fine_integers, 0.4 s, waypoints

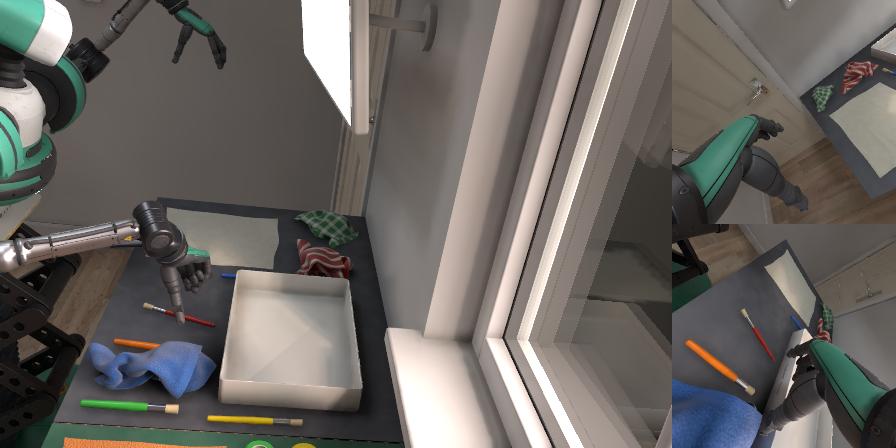R 484 -295 111, 27 -10 -96, 8 99 -8, 72, tips 15 -12 123, 15 106 124, 6 43 74, -10 40 66, -22 39 59. L 392 433 380, 0 0 -100, -100 0 0, 96, tips 15 12 123, 21 -106 124, 4 -106 125, -13 -107 122, -28 -104 102. Base. Camera 621 -1323 808, 10 89 -44, 99 -5 13
48431,-29495,11102,964,28560,-1283,7179,1510,-1227,12300,1526,10557,12374,600,4348,7412,-976,3995,6605,-2162,3860,5934,39210,43289,38038,22196,-22215,20,9600,1507,1199,12309,2110,-10566,12424,396,-10620,12530,-1255,-10690,12154,-2815,-10438,10221,0,0,0

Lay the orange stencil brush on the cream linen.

43382,-30573,13378,1907,31119,-121,7168,1492,-1200,12307,1540,10565,12407,593,4322,7460,-979,4003,6597,-2137,3856,5992,39232,43292,38021,22195,-22214,16,9600,1507,1199,12309,2110,-10566,12424,396,-10620,12530,-1255,-10690,12154,-2815,-10438,10221,3,11,1
